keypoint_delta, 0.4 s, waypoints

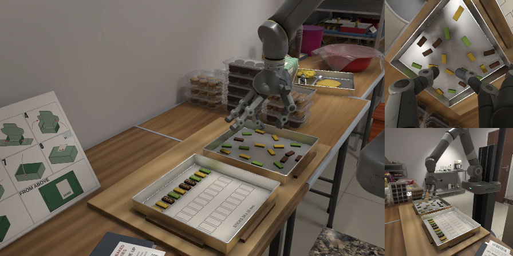R 237 478 1043, 1 100 -1, -99 1 -17, 33, tips 0 -33 176, 30 123 159, 0 24 178, -30 123 159. Camera 608, 0 43 90, 100 1 0

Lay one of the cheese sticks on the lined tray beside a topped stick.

R539540541477501493520500509t500514496i500499500m500484495r500499500
